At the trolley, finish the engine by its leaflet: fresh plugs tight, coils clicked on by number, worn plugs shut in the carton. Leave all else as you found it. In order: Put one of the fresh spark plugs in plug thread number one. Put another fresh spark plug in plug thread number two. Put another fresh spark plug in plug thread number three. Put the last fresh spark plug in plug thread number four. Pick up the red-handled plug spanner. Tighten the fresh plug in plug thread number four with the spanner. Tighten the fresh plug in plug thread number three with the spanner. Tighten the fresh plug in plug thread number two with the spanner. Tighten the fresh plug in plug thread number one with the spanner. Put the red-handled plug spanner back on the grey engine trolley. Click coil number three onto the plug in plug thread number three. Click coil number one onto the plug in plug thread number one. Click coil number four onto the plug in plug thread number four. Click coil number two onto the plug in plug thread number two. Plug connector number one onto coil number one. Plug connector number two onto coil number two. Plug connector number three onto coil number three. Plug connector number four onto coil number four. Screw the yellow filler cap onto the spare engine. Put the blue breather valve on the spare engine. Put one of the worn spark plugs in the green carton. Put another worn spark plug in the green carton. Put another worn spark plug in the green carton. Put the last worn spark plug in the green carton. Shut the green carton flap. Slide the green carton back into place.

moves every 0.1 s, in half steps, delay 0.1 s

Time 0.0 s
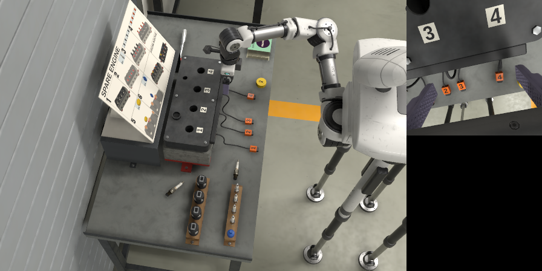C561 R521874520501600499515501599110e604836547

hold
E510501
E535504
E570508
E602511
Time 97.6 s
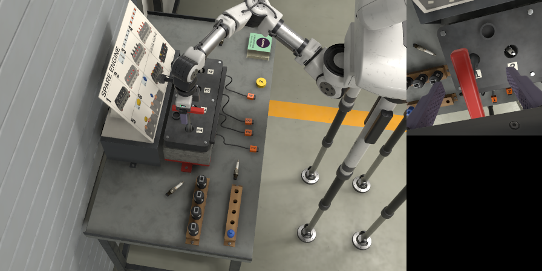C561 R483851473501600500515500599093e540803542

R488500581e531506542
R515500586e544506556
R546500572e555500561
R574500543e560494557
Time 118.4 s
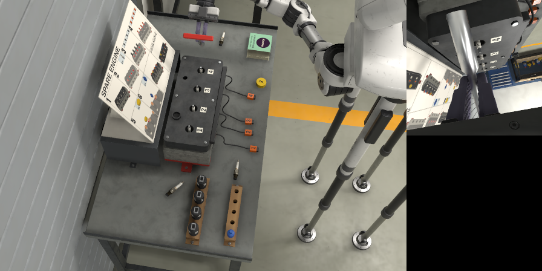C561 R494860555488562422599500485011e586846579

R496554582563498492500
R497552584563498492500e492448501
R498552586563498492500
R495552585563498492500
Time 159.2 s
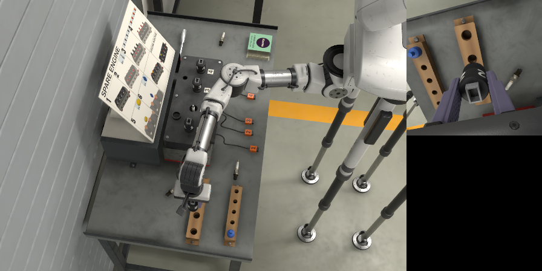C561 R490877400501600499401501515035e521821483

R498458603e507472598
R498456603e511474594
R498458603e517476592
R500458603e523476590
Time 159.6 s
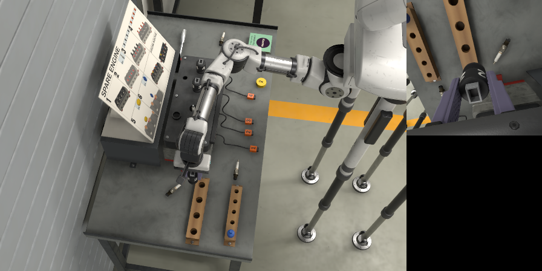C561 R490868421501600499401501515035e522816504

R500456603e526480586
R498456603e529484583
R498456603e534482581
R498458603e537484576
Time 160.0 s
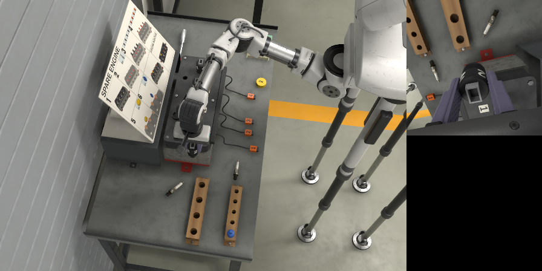C561 R489859443501600499401501515035e527811522

R498458603e540484573
R500456603e543484569
R500456603e546484566
R500456603e546488560
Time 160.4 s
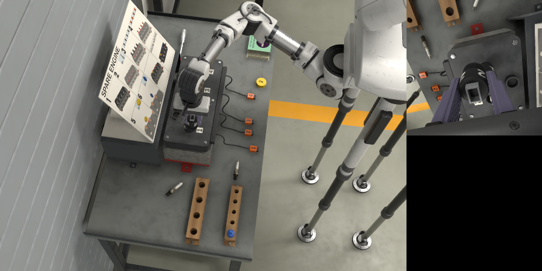C561 R489851464501600499401501515035e535808537

R498460603e544494556
R498470603e546496553
R498488597e542502549
R500534568e531522542
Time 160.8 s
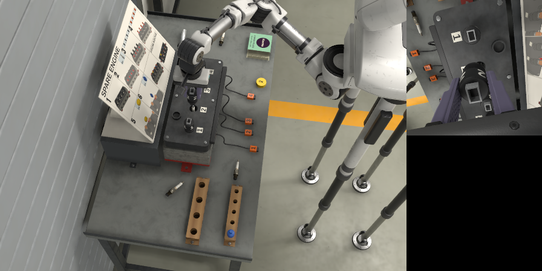C561 R488843485501600499401501515035e545806550

R501578536e514542531
R500592511e503546520
R499576503e500536511
R500542500
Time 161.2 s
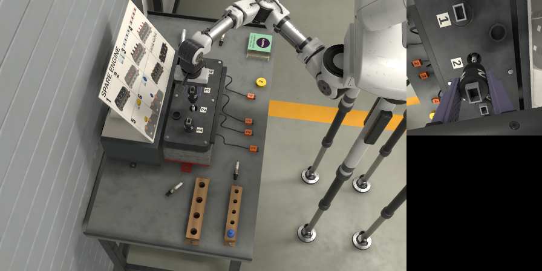C561 R488858492501600499401501515035e549813557

hold
hold
hold
R502520499
R502540499
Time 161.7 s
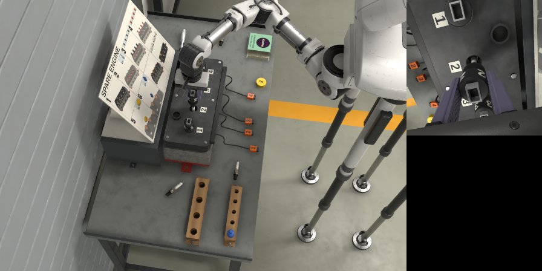C561 R488861492501600499401501515035e549816558

R502550499
R499546498
R501540497e499516503
R502530499e501512504
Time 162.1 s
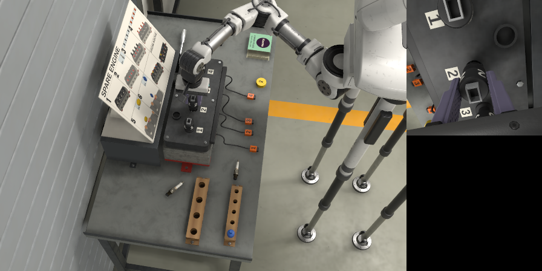C561 R489870492501600499401501515035e549821559

R502524499e501508502
R502528499
R499530498
hold
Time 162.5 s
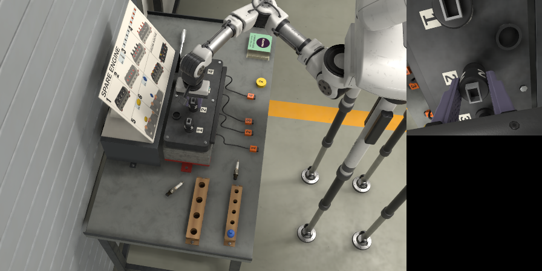C561 R489873492500600499401500515035e549822559

hold
R501512497
R501498497
R501494497
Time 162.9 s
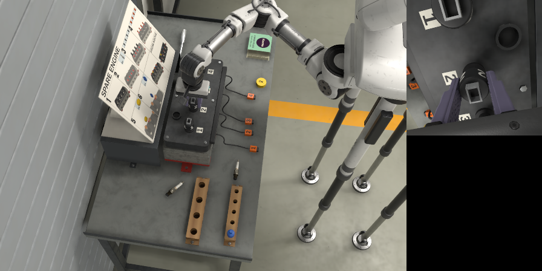C561 R489873492501600499401501515035e549822559

hold
hold
R501498497499500498511
R501500497
hold
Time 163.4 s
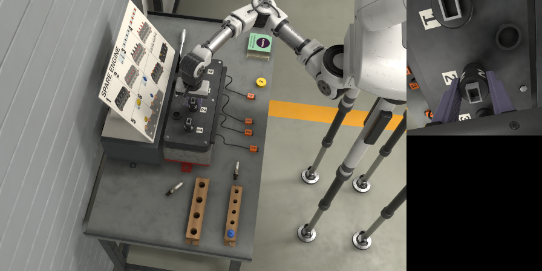C561 R489873492501600499401501515035e549822559

hold
hold
hold
hold
hold
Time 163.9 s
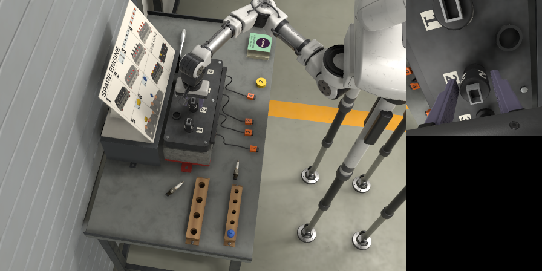C561 R489873492501600499401502515046e549822559

R500472500500500500488
R500444500e500470494
R500430500e502460493
R500438500
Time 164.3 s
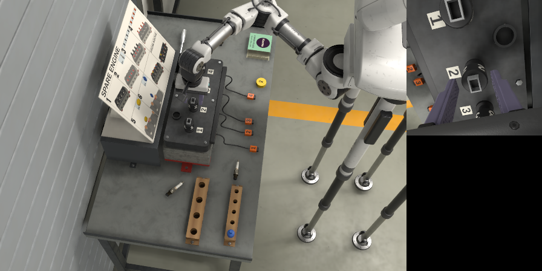C561 R489866492501600499401502515046e549820558

R500462500
R500486500
hold
R500500500
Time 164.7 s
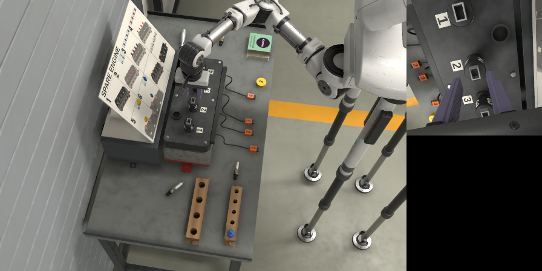C561 R489859492501600499401502515034e549815557

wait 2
B496500500
B485500500
B470501500
B455501500
B445500500
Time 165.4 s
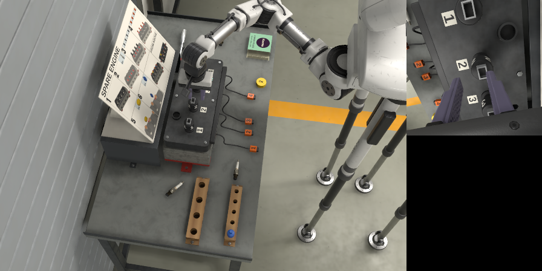C561 R494860491502600499401502515034e555815556

B440500500
B440500500
B445500500
B455500501
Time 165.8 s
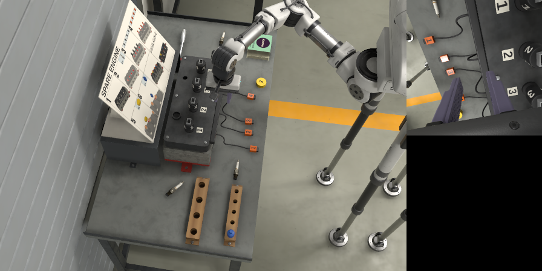C561 R518859487501600499401502515034e578815553

B469500501
B485500500
hold
hold
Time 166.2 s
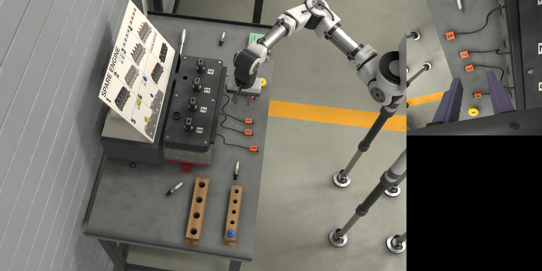C561 R532859484501600499401501515034e592815550

hold
hold
hold
hold
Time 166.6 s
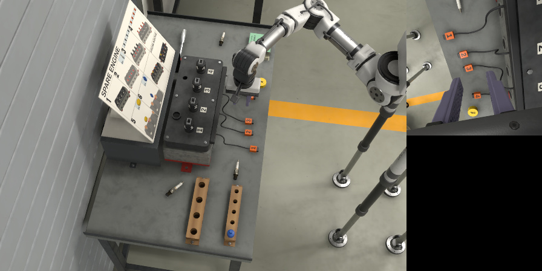C561 R531859485501600499401502515034e592815550

R502516495499516498500
R507532489500534494500
R511546483501548491500
R513554482500556489500e492512495
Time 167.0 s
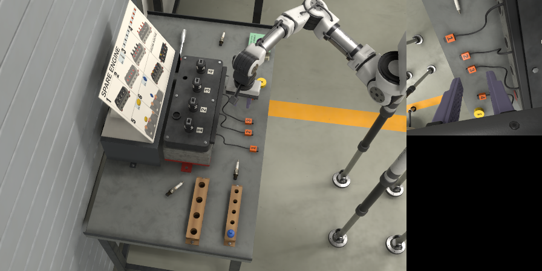C561 R532862484503600499403503526034e591816550

R512558481502562489500e492512495
R512558481502564489500e488514492
R514558480504562488500e489518493
R514558480505562490500e488516492
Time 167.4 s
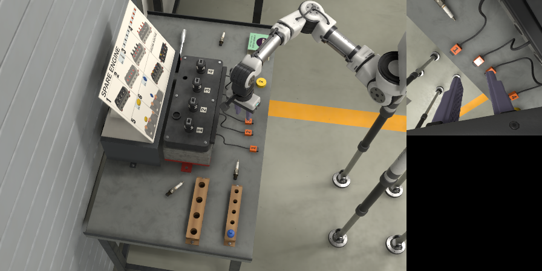C561 R535874480510599497423510564034e589819549

R514558480507562489500
R512558481508562488500
R513558482508560486500
R512558481508560488500e488522490
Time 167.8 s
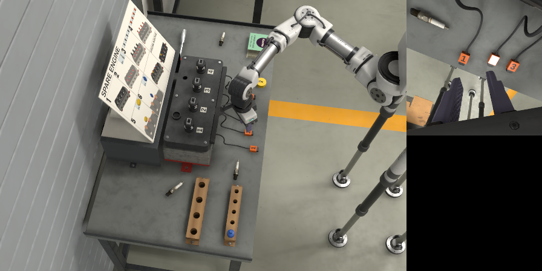C561 R538886476518598496459511591034e586823546

R514558480510560488500e486514486
R514556480512558487500
R512548485511552490500
R508538488508540493500
